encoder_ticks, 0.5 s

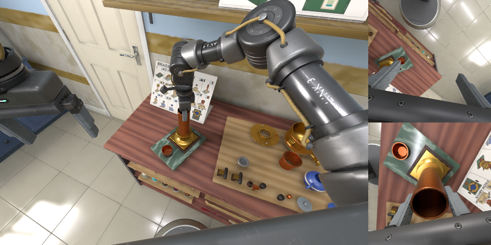R joints 106 -1 -129 73 -57 26 -102, 601 -74 1032, 0 -1 -100, 100 -3 0, 58. L joints 143 36 -96 138 -72 48 -162, 325 207 1302, 0 0 -100, 0 100 0, 110. Torso joints 844. Camera 127 -10 1536, 64 -9 -77, -13 -99 0
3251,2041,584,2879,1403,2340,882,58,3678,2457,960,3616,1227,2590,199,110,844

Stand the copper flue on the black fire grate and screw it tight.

3188,2073,727,2848,1267,2249,1467,48,3678,2458,960,3617,1227,2590,200,110,844
